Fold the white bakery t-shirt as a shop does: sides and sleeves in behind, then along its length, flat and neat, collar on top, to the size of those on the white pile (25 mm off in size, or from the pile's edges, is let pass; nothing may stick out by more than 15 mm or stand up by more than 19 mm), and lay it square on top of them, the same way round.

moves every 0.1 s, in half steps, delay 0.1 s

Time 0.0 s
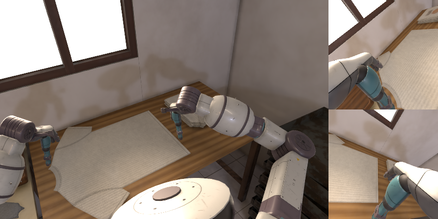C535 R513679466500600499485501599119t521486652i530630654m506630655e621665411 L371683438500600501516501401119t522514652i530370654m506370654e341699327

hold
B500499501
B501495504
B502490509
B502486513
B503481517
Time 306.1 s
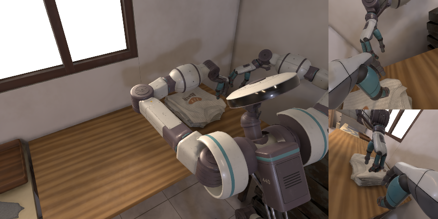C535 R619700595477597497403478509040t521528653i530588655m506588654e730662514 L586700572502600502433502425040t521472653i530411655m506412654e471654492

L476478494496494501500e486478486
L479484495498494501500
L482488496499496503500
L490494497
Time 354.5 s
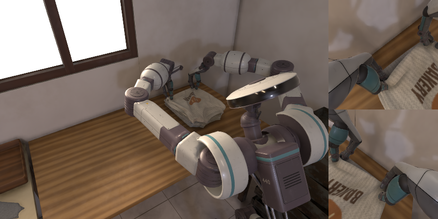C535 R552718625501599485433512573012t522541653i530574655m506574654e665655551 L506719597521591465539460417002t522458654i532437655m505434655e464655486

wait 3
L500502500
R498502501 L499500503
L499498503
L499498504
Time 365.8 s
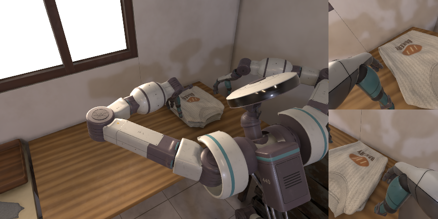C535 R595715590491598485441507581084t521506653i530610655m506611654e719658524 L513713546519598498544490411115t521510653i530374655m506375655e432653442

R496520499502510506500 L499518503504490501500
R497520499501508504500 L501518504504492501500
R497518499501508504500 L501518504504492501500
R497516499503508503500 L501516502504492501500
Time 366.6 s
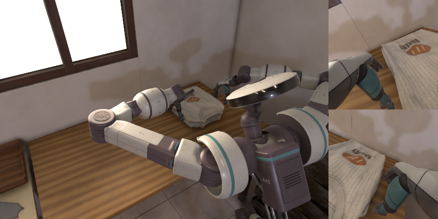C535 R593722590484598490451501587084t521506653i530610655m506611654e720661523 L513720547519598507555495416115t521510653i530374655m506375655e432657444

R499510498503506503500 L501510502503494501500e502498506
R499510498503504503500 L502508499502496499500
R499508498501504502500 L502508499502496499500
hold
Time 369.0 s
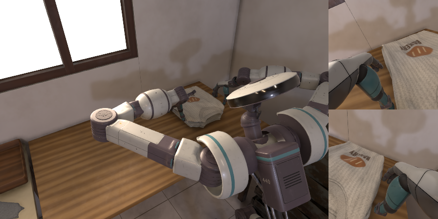C535 R592722589481598492456498590084t521506653i530610655m506611654e720661523 L516721549519598510559497419115t521510653i530374655m506375655e434657447

R496498499 L508498505
R493500498 L510498505
R492500496 L511498507
R494500496 L511500507
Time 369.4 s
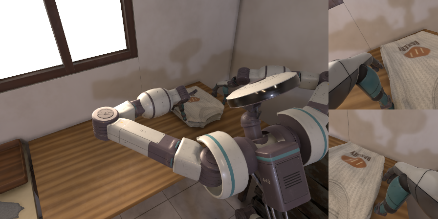C535 R591722589481598492456498590084t521506653i530610655m506611654e720661524 L518721550518598510559497419115t521510653i530374655m506375655e435657449

R494498496 L510500505
R492498495 L510500505
R492500495 L508500505e505490509
R494500496 L506500506e505492509
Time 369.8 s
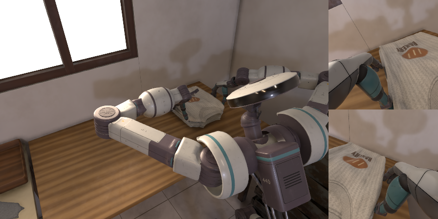C535 R589722588481598492456498590084t521506653i530610655m506611654e719661525 L520721552518598510559497419115t521510653i530374655m506375655e436657452

R497500499
hold
hold
hold
R503500501 L497500497500502500500
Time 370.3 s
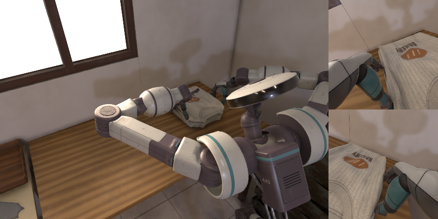C535 R589722587481598492456498590084t521506653i530610655m506611654e719661525 L520721552518598510559497419115t521510653i530374655m506375655e437656452

R506498504500498500500 L494498496498504501500
R508496505499496498500 L490496495498504501500
R508492505499494496500 L487494494498504501500
R509490507499494496500 L488492491498506501500
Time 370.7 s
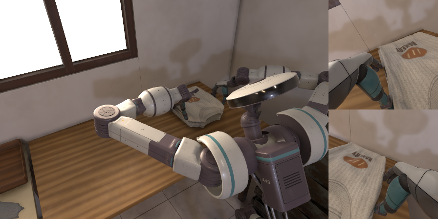C535 R590721588482598492454499589084t521506653i530610655m506611654e719661524 L519720551518598509557497418115t521510653i530374655m506375655e435656450

R509488507499494496500 L489488493496506501500
R508484505499494496500 L487484494496506501500
R508480505499492496500 L490482495496508501500
R508476505499492496500e498486501 L492478495496508501500
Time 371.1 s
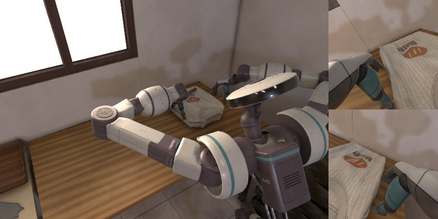C535 R592718589485598490450501586084t521506653i530610655m506611654e719659524 L516717549518598506553495415115t521510653i530374655m506375655e434655447

R506474504499494496500e497484503 L492474496496508501500
R503472503499494496500e496484499 L492474496498506501500
R503472503498494494500 L495476498497506499500
R503470503499494496500 L496474499496506499500
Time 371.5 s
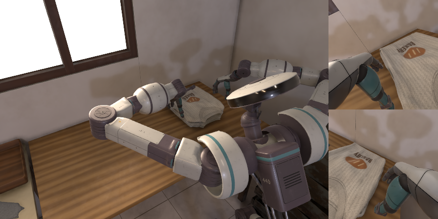C535 R593712590488599488445504584084t521506653i530610655m506611654e718656524 L515712548517598503548494413115t521510653i530374655m506375655e433652444

R501472502499494496500e500494500 L496474501496506501500e501480497
R503476501499496496500e496490501 L500476500
R500480500 L500480500498504501500
R500488500499498498500 L499490498
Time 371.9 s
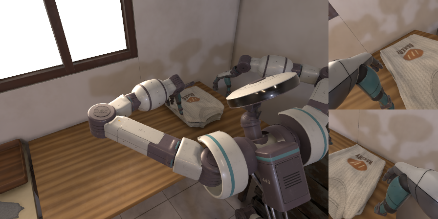C535 R594707591491599487443506582084t521506653i530610655m506611654e717654525 L514707548517599500545492411115t521510653i530374655m506375655e434650444

hold
R500500500 L500500500
hold
Rt500502500i500498500m500498500 Lt500498500m500502500
R497500491500498500500t500505500i500495500m500495500 L509500497500502500500t500494500i500503500m500505500
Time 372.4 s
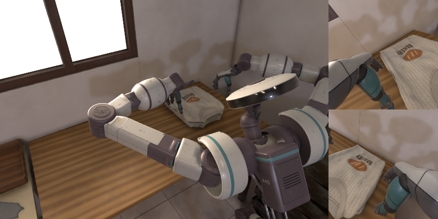C535 R594706591492599487442506581084t521506653i530610655m506611654e717654525 L514706548517599499544492411115t521510653i530374655m506375655e434649444

R495498481499496498500t500508500i500492500m500491500 L518498496498504501500t500491500i500506500m500508500
R496498476499496498500t500510500i500490500m500489500 L523496494496504501500t500490500i500509499m500510500
R494498472497496499500t500511500i500489500m500489500 L527496492496504501500t500490500i500510499m500511500
R495500470497494497500t500510500i500495500m500495500 L529498492496506501500t500489500i500510500m500511500
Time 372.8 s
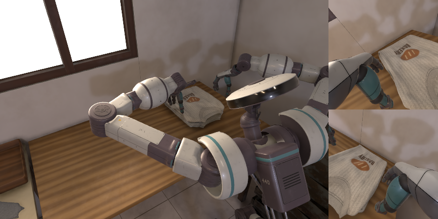C535 R593705587493599486440507580069t521513653i530603655m506602654e717654525 L517705547516599498542491410099t521501653i530381655m506382654e434649446

R495498468499494496500t500502500i500495500m500495500 L529498492496508501500t500489500i500510500m500511500
R492498467499494496500t500502500i500496500m500497500 L529498492496508499500t500488500i500510500m500511500
R492498467497494497500i500498500m500499500 L531498491496508499500t500489500i500511500m500512500
R492500467497492497500t501510499i500494499m500498500 L533500490496508501500t500490500i500511500m500510500e513486519
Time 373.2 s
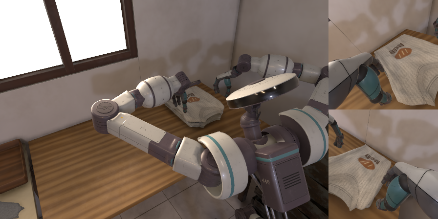C535 R592705579496599485437510577054t521520653i530594655m506594654e718654525 L524705545515599494537488408069t521486653i530396655m506398655e437648450

R495502468496492495500t500502500i500499500m500499500 L531500491496508501500t500493500i500505500m500505500
R495504468496492495500t500504500i500496500m500498500 L531500491494508500500t500498500i500505500m500503500
R493506469497492497500t500497500i500502500m500500501 L529504492494508500500t500498500i500504500
R492506471499492496500t500498500e496492501 L527504492496508501500t500497500m500503500
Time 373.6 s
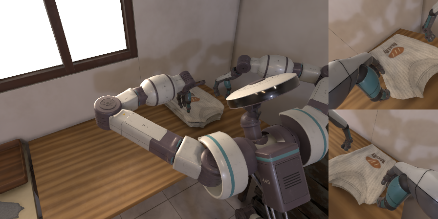C535 R590705572500598482433513573047t521525653i530591655m506593654e717653525 L531705543514598489531485406053t521479653i530404655m506406655e440646454

R494508472498492494500 L525506493494510502500t500501500i500501500m500501500
R494508472496490495500 L525506493494510500500t500498500i500502500m500501500
R494510477496490495500m500500499 L523508494494508500500t500501500i500501500m500499500
R493510481496492495500 L519510495496508499500i500501500
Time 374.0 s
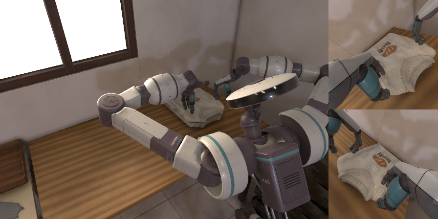C535 R589707566505598481428517568050t521523653i530593654m506594655e716652526 L537706541512598484525482405050t521477653i530407655m506407654e442646458

R496510482497492497500 L518512496496510501500i500499500
R496512484497492497500 L514512497494510502500
R497514486499492496500 L514512497494508500500
R496516489498492494500 L510514498496508499500t500499500
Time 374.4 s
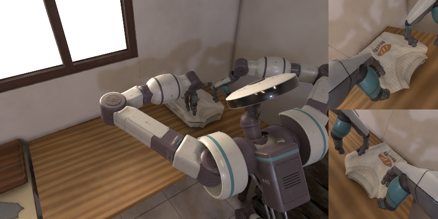C535 R588709562509597479425520563050t521523653i530593654m506593654e715652527 L540708540510598481519479404051t521478653i530407655m506407655e443646460

R497516491496494495500 L508514497496508501500e505498507
R498514494497494497500 L506514498496506501500
R499512496499494498500 L506512500496506501500
R499514496499494498500 L506514498496506499500
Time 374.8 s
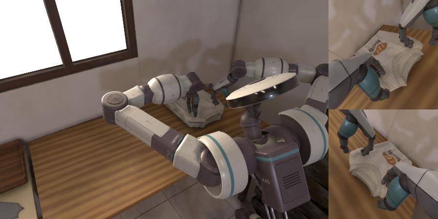C535 R588712560513597478423524559050t521523653i530593654m506593654e713652528 L541711539508597477514476404050t521477653i530407655m506407655e444647462

R499512498499494496500 L502512499497506499500
R499512498497496497500 L500512500498504501500
R497510499497496499500 L500510500498504501500
R500506500 L501506502
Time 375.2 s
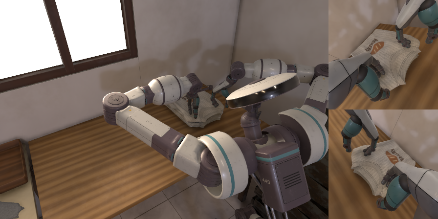C535 R588715560516596477421526555050t521523653i530593654m506593654e712653529 L542714539507596474510473404050t521477653i530407655m506407655e445649464

hold
L500500500
hold
hold
R501502502 L500502500
